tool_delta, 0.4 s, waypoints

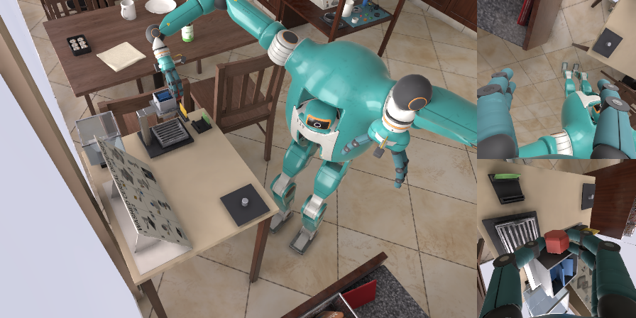R -208 944 1083, 34 75 -57, 36 -66 -66, 31, tips 0 -24 145, 12 24 146, -12 24 146. L 364 684 541, 0 100 0, -79 0 61, 126, tips 0 75 145, 12 -74 147, -12 -74 147. Base. Camera 1167, 3 78 62, 100 -4 0

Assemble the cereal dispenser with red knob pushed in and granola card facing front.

R499500500500500500508t500495501i500505500m500505500 L500500500
